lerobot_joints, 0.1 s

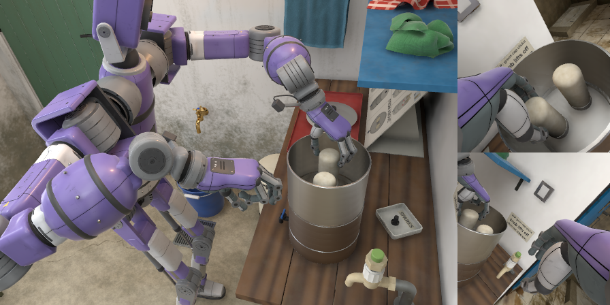R joints 126 94 -90 134 -102 56 -149, 414 -282 391, 30 9 -95, 91 26 31, 42, tips 15 18 124, 23 75 126, 6 75 125, -10 40 66. L joints 97 24 -77 96 57 -75 47, 538 -17 275, 0 1 -100, -91 41 1, 51, tips 16 -15 125, 24 -81 125, 6 -80 125, -10 -40 64. Torso joints 504. Base. Camera 538 -721 921, -26 70 -66, 96 25 -12
{"right_j1.pos": 125.6, "right_j2.pos": 93.7, "right_j3.pos": -89.9, "right_j4.pos": 134.1, "right_j5.pos": -102.1, "right_j6.pos": 55.9, "right_j7.pos": -149.2, "right_grip.pos": 44, "right_thumb_x.pos": 14.9, "right_thumb_y.pos": 18.1, "right_thumb_z.pos": 124.2, "right_index_x.pos": 23.4, "right_index_y.pos": 74.7, "right_index_z.pos": 125.7, "right_middle_x.pos": 6.5, "right_middle_y.pos": 75.5, "right_middle_z.pos": 125.1, "right_ring_x.pos": -9.9, "right_ring_y.pos": 40.2, "right_ring_z.pos": 66.4, "left_j1.pos": 97.0, "left_j2.pos": 24.3, "left_j3.pos": -76.6, "left_j4.pos": 96.2, "left_j5.pos": 56.7, "left_j6.pos": -75.1, "left_j7.pos": 47.0, "left_grip.pos": 53, "left_thumb_x.pos": 15.8, "left_thumb_y.pos": -14.6, "left_thumb_z.pos": 124.5, "left_index_x.pos": 24.0, "left_index_y.pos": -81.0, "left_index_z.pos": 125.0, "left_middle_x.pos": 6.0, "left_middle_y.pos": -80.1, "left_middle_z.pos": 125.2, "left_ring_x.pos": -9.8, "left_ring_y.pos": -40.5, "left_ring_z.pos": 63.5, "t1.pos": 504.4, "forward.pos": 0.0, "left.pos": 0.0, "turn_left.pos": 0.0}

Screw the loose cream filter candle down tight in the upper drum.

{"right_j1.pos": 125.8, "right_j2.pos": 93.8, "right_j3.pos": -89.7, "right_j4.pos": 134.1, "right_j5.pos": -101.9, "right_j6.pos": 56.1, "right_j7.pos": -149.2, "right_grip.pos": 43, "right_thumb_x.pos": 15.1, "right_thumb_y.pos": 17.9, "right_thumb_z.pos": 124.2, "right_index_x.pos": 23.4, "right_index_y.pos": 74.7, "right_index_z.pos": 125.7, "right_middle_x.pos": 6.4, "right_middle_y.pos": 74.6, "right_middle_z.pos": 125.2, "right_ring_x.pos": -9.9, "right_ring_y.pos": 40.2, "right_ring_z.pos": 66.5, "left_j1.pos": 99.0, "left_j2.pos": 18.5, "left_j3.pos": -79.3, "left_j4.pos": 95.8, "left_j5.pos": 48.6, "left_j6.pos": -89.8, "left_j7.pos": 74.0, "left_grip.pos": 50, "left_thumb_x.pos": 14.8, "left_thumb_y.pos": -17.6, "left_thumb_z.pos": 124.5, "left_index_x.pos": 24.0, "left_index_y.pos": -81.0, "left_index_z.pos": 126.0, "left_middle_x.pos": 6.0, "left_middle_y.pos": -77.1, "left_middle_z.pos": 125.2, "left_ring_x.pos": -9.9, "left_ring_y.pos": -40.5, "left_ring_z.pos": 66.5, "t1.pos": 503.5, "forward.pos": -0.1, "left.pos": 0.0, "turn_left.pos": 0.0}
